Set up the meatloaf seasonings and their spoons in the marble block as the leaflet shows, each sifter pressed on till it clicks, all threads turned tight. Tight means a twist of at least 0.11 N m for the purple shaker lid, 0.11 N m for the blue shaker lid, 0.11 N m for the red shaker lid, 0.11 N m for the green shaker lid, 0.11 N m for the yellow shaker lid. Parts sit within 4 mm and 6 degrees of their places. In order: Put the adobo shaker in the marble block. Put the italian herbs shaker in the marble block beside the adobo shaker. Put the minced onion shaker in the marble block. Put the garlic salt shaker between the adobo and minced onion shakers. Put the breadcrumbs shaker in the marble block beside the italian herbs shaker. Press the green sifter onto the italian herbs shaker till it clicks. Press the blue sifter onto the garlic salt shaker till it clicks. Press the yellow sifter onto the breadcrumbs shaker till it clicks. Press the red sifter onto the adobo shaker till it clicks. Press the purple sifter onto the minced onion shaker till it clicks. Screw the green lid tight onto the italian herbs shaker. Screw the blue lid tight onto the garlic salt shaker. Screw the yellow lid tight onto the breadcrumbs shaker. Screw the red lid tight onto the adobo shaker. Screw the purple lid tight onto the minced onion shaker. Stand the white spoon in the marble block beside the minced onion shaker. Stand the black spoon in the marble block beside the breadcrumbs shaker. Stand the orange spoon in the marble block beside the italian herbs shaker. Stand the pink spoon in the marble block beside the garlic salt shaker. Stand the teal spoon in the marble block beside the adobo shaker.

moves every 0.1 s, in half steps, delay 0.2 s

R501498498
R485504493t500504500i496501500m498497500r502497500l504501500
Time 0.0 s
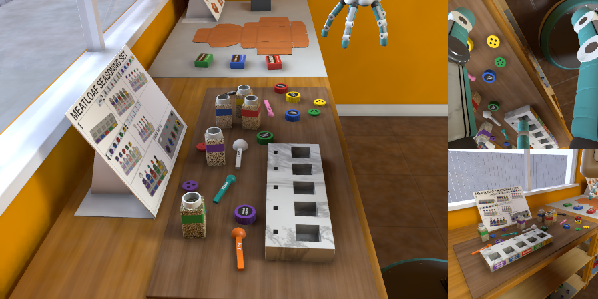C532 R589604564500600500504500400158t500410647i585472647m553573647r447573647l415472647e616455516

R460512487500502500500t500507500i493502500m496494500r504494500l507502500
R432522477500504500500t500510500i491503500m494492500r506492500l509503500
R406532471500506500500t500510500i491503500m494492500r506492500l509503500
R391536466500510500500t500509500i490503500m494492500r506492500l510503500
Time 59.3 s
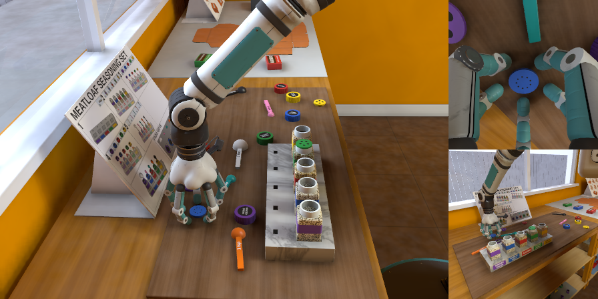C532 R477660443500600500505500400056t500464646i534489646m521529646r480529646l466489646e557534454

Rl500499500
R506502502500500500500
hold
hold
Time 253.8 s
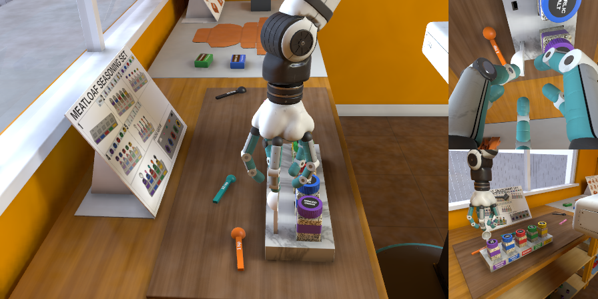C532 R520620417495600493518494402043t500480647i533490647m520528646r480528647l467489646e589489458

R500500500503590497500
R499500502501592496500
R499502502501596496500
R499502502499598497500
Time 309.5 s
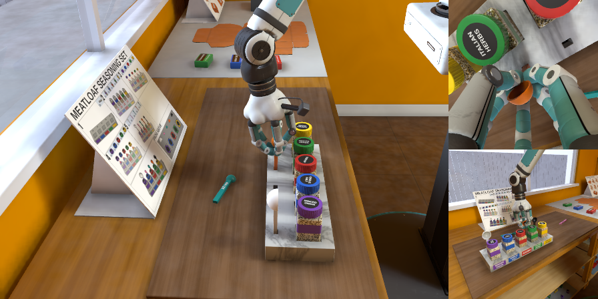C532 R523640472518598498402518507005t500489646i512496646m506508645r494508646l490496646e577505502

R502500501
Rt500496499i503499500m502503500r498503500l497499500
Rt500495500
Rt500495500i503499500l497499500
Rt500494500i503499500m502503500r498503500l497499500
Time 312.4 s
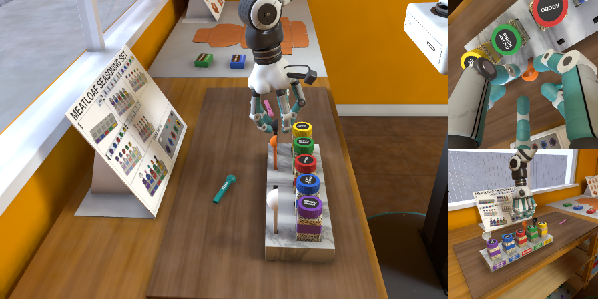C532 R523622472517599499402517507041t500476647i529491647m518525647r482525647l471490646e583496504

R415546509502502513500i499500500
R421564509501502515500
R438576509501502515500
R460580508499502515500
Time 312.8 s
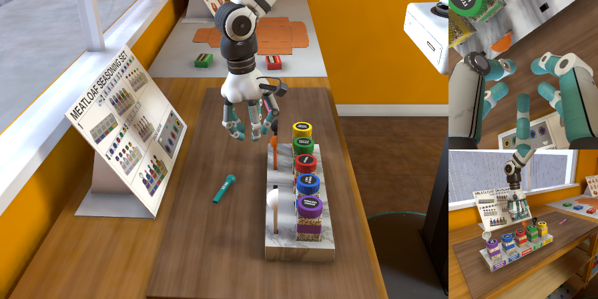C532 R505631473509600500401509508040t500472647i527492647m517523647r484522647l473491646e574509504

R480570504501500511500
R493552502499500508500
R500528500
hold
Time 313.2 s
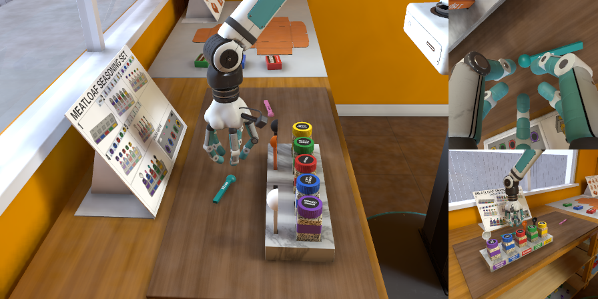C532 R496647474502600500400501509040t500472647i527491647m517523646r484522647l473491646e568519502

hold
hold
hold
hold
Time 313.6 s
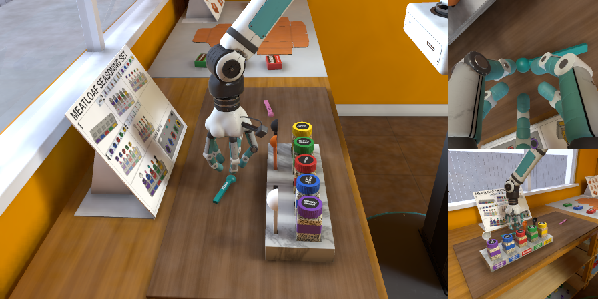C532 R496650474500600500400500509040t500472647i527491647m517523646r484522647l473491646e568520502

R502520501
R502542501502498501500
R502546501
R502536501
R501518503
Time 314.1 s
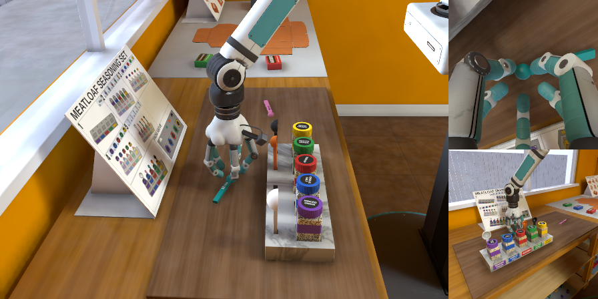C532 R496657474500600501400500508040t500472647i527491647m517523646r484522647l473491646e566525501

R503504503
hold
hold
hold
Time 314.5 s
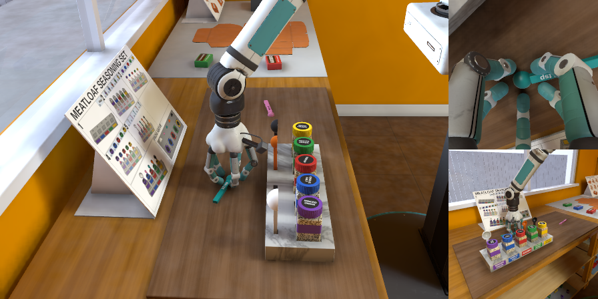C532 R496660474500600501400500508040t500472647i527492647m517523646r484522647l473491646e566527501

hold
hold
Rt500501500i498500500m499499500r501499500
Rt500505500i495501500m497496500r503496500l504501500
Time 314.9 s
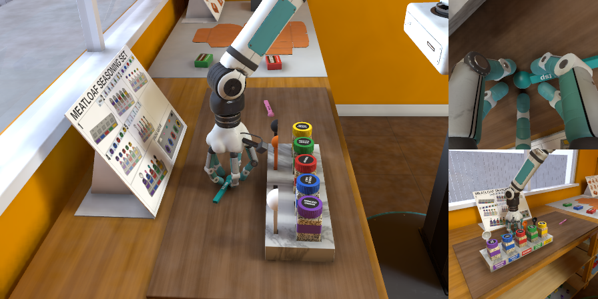C532 R496660474500600500400500508040t500472647i527492647m517523646r484522647l473491646e566527501

Rt500508500i492502500m495494500r505493500l507503500
Rt500510500i490503500m494492500r506492500l510503500
Rt500505500i495502500m497496500r503495500l507502500
Rt500505500i500500499m500499500r503496500l505502500
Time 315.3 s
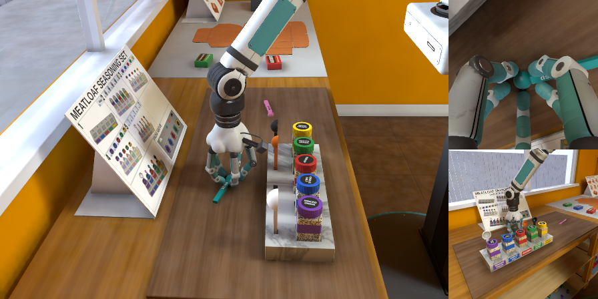C532 R496660474500600500400500508026t500480647i520493647m512518647r488517647l479493647e566527501

Rt500501500i497502499m499497499r502498499l502501499
Rt500504497i492503496m496493496r504494496l506502496
Rt500507496i487505494m493489494r506491494l510503494
Rt500508496i487505493m492488493r507490493l511504494
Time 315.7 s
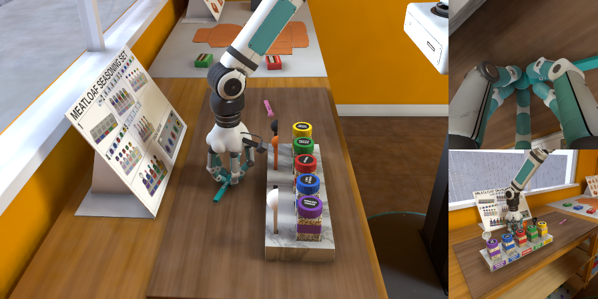C532 R496660474500600501400500508020t500483646i519493647m511517647r490514647l482494646e566527501

R502498501500502500500m495490495
R502498501500518500500i492507495r505490494
R502498501500536500500m498491496r504489494
R501498503497544501500i494508496
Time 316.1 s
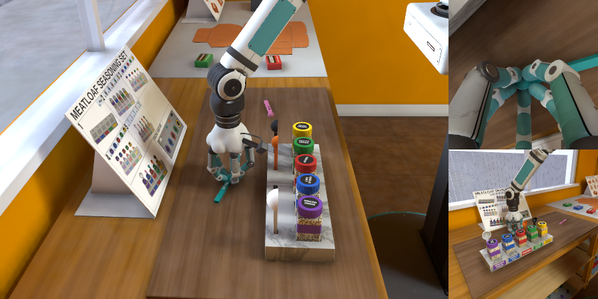C532 R496660474500600501401500514016t500485646i514492645m508514645r492514646l484495645e566527501

R501498503497546501500
R501498503500546500500
R502498501500546500500t500506496i494508496m499491496r503488494l508502496
R502498501500546500500
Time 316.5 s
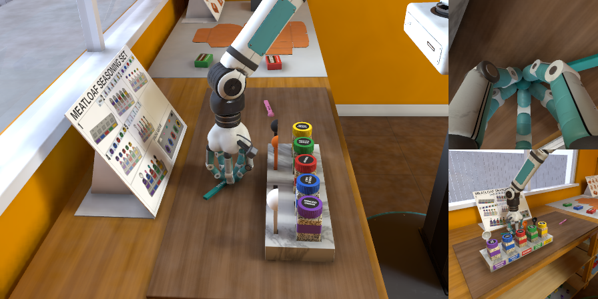C532 R496660474500600500411500547016t500485646i514492645m508515645r492513646l484495645e565527501

R504498501500544500500
R504498501500544500500
R502498501500546500500i494509496m499490496r503488494l508503496
R501498503500546500500
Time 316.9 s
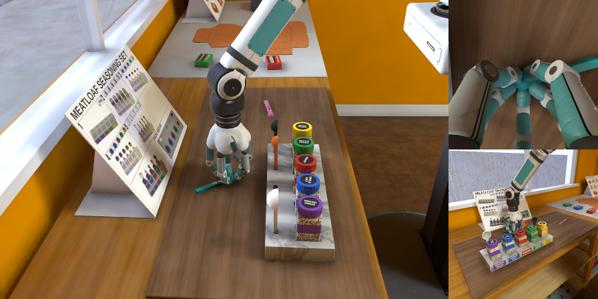C532 R496660474500600500433500574016t500484645i514493645m508515645r491513646l484494645e566527501

R501498503500542500500
R501498503500528500500
Ri494510496m500490496r502488494
hold
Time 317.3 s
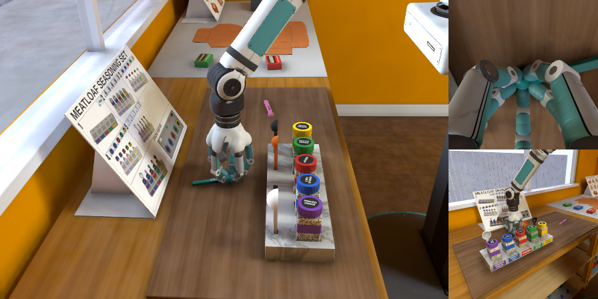C532 R496660474500600500457500590016t500484645i515493645m508515645r491513646l484494645e565527501

hold
Rt500504499i496505498m500494498r501493497l505502498
Rt500501500i500501500m500499500r501500500l501500500
Rt500499500i501500500m500501500r500501500l499500500
Rm501501500
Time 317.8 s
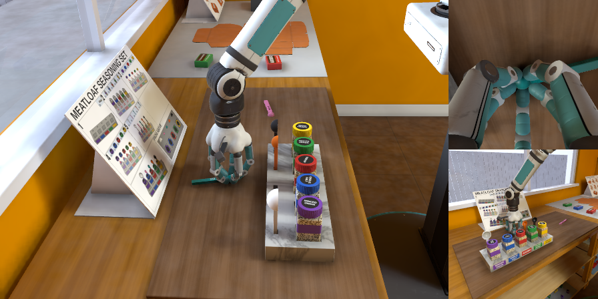C532 R496660474500600500458500591017t500484646i515492646m507515646r490513646l483494646e565527501

Rt500499499i501500499r499500499l499500499
Ri502500500m502500500r499501500
Rt500495500i505499500m504503500r497503500l495498500
Rt500491500i511499500m508507500r494508500l491497500
Rt500488501i515498500m511510500r492510500l488497501
Rt500487501i514498501m510510501r492511501l488497501
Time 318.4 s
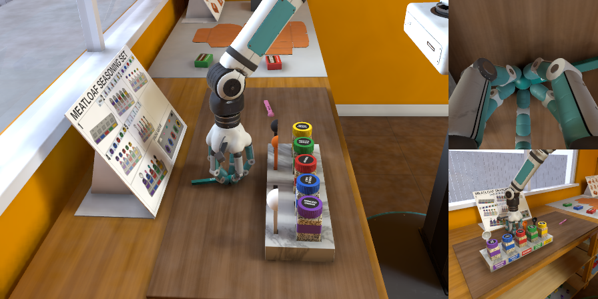C532 R496660474500600500458500591024t500480645i518491646m510518646r489516646l480493645e565527501

Rt500489501i510498501m507508501r493509501l490497501
Rt500492501
Rt500494500
Rt500496500r499502500
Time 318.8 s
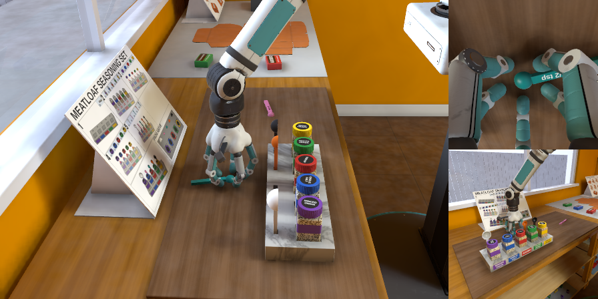C532 R496660474500600500458500591053t500465646i533489646m520528646r480527647l467489646e565527501

R501488503t500498500r499502500
R498464506t500501500m501501500
R490448516t500502500
R477454530
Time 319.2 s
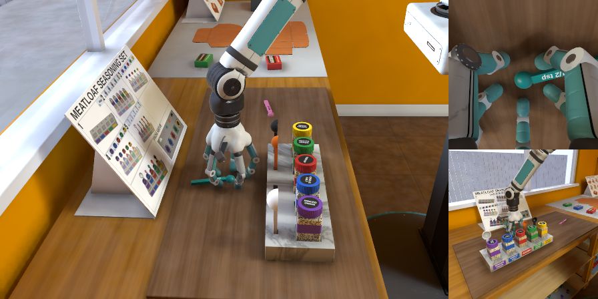C532 R496658474500600500458500591059t500461646i534489646m521529646r478530647l465489646e566525501

R474468533
R487486521
hold
hold
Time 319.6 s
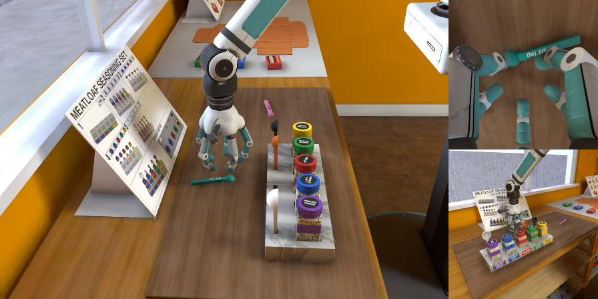C532 R491650480500600500458500591059t500463646i535489646m522530646r478530647l465488646e566522505

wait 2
Ri501500500l499500500
Rt500494502i510497503m504505502r497505502l490497503
Rt500478505i534489504m513518505r487518505l466489504
Rt500462504i560481494m523532503r477532503l440481494
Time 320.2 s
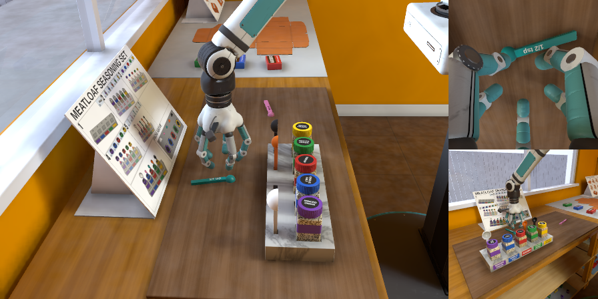C532 R491650480500600500458500591059t500463646i535489646m522530646r478530647l465488647e566522505

Rt500456498i564479482m525535498r475534498l436479482
Rt500471496i545485480m519526495r481526495l456486480
Rt500483496l479493485
Rt500493498i508497493l492498493
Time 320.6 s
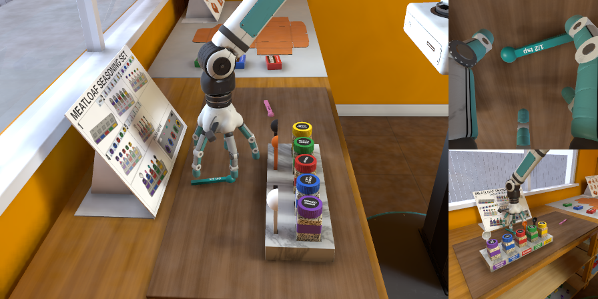C532 R491650480500600500458500591142t500419650i598468641m546563650r454563650l401468641e566522505

Ri504499496l494498495
R502494501t500502500m499499500r500499500
R502472501t500506500m497496500r503496500
R501444503t500509500m495493500r505494500l498499498
